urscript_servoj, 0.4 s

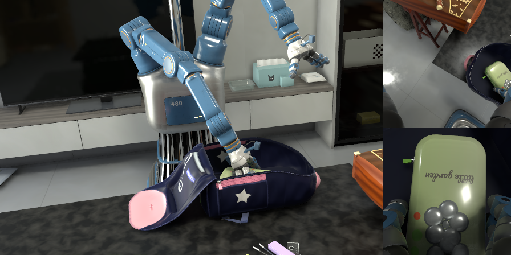R joints -25 107 -26 32 47 33 21, 598 187 66, 21 45 -87, 91 -42 0, 108, tips 0 -66 116, 15 64 118, -15 66 118. L joints -21 23 -58 122 -21 -1 114, 445 443 379, 47 33 -82, 57 -82 0, 115, tips 0 91 100, 15 -91 103, -15 -91 103. Torso joints 18. Camera 1959 -80 861, -92 5 -39, 9 99 -9
servoj([-0.4401, 1.8653, -0.4595, 0.5544, 0.8198, 0.5825, 0.3645]) # right
rq_move(15) # right
set_thumb([0.000, -0.066, 0.116]) # right
set_index([0.015, 0.064, 0.118]) # right
set_middle([-0.015, 0.066, 0.118]) # right
servoj([-0.3684, 0.3959, -1.0095, 2.1327, -0.3596, -0.0220, 1.9887]) # left
rq_move(0) # left
set_thumb([0.000, 0.091, 0.100]) # left
set_index([0.015, -0.091, 0.103]) # left
set_middle([-0.015, -0.091, 0.103]) # left
set_torso([0.018])

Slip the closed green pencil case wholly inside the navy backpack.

rq_move(0) # right
set_thumb([0.000, -0.079, 0.111]) # right
set_index([0.015, 0.075, 0.115]) # right
set_middle([-0.015, 0.079, 0.113]) # right
set_middle([-0.015, -0.091, 0.102]) # left
